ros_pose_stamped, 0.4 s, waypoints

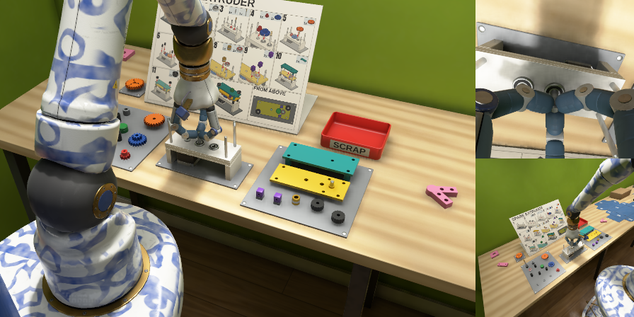R 459 -9 72, 0 1 -100, 42 91 1, 2, tips 0 -10 131, 8 5 132, -7 4 132. Base. Camera -343 -363 694, 75 25 -62, 31 -95 -1
pose: {position: {x: 0.4589, y: -0.0095, z: 0.0720}, orientation: {x: -0.216, y: -0.976, z: -0.003, w: 0.002}}
gripper: {position: 0.0024}
thumb: {thumb_x: 0.0000, thumb_y: -0.0097, thumb_z: 0.1314}
index: {index_x: 0.0083, index_y: 0.0050, index_z: 0.1317}
middle: {middle_x: -0.0070, middle_y: 0.0043, middle_z: 0.1320}
base: {forward: 0.0000, left: 0.0000, turn_left: 0.000}

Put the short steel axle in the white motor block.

pose: {position: {x: 0.4589, y: -0.0094, z: 0.0693}, orientation: {x: -0.216, y: -0.976, z: -0.003, w: 0.001}}
gripper: {position: 0.0038}
thumb: {thumb_x: 0.0000, thumb_y: 0.0040, thumb_z: 0.1207}
index: {index_x: -0.0107, index_y: -0.0070, index_z: 0.1127}
middle: {middle_x: 0.0130, middle_y: -0.0057, middle_z: 0.1140}
base: {forward: 0.0002, left: 0.0000, turn_left: 0.000}
